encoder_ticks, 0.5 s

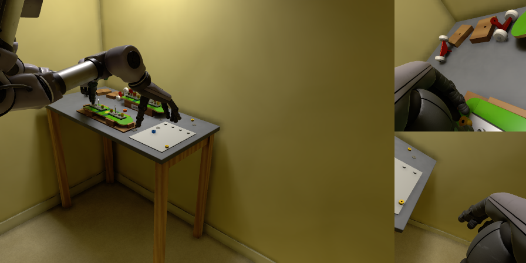R joints -36 30 139 9 -65 24, 306 -329 1006, 0 0 -100, 100 0 0, 96, tips 15 -12 123, 26 105 124, 5 106 125, -16 106 122, -40 102 103. L joints -11 -2 93 -39 -73 81, 354 355 849, 0 0 -100, -30 -95 0, 14, tips 15 -32 124, 22 -61 125, 5 -61 126, -11 -40 66, -27 -37 59. Torso joints 764. Base. Camera -116 -1002 1348, 61 67 -43, 77 -64 8
1642,2385,3631,2155,1312,2326,96,15,-12,123,26,105,124,5,106,125,-16,106,122,-40,102,103,1920,2024,3101,1602,1220,2972,14,15,-32,124,22,-61,125,5,-61,126,-11,-40,66,-27,-37,59,764,0,0,2048

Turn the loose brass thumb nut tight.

1641,2385,3632,2154,1313,2326,96,15,-12,123,26,105,124,5,106,125,-16,106,122,-40,102,103,1870,2054,3146,1666,1334,2811,0,16,-41,123,21,-55,125,5,-55,124,-11,-40,66,-27,-37,59,764,0,0,2048
